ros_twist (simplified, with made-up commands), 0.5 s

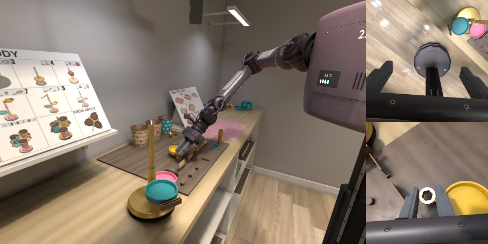R 466 -377 63, 64 22 -74, 32 -95 0, 26. L 499 116 521, 0 0 -100, 0 -100 0, 110. Base. Camera 557 398 443, -12 -95 -29, -99 12 4

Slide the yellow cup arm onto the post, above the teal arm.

right_twist: {linear: {x: 0.038, y: 0.075, z: 0.133}, angular: {x: 0.01, y: 0.01, z: 0.54}}
right_gripper: {position: 0.000}
left_twist: {linear: {x: 0.000, y: 0.000, z: 0.000}, angular: {x: 0.00, y: 0.00, z: 0.00}}
left_gripper: {position: 0.110}
cmd_vel: {linear: {x: 0.000, y: 0.000}, angular: {z: 0.000}}
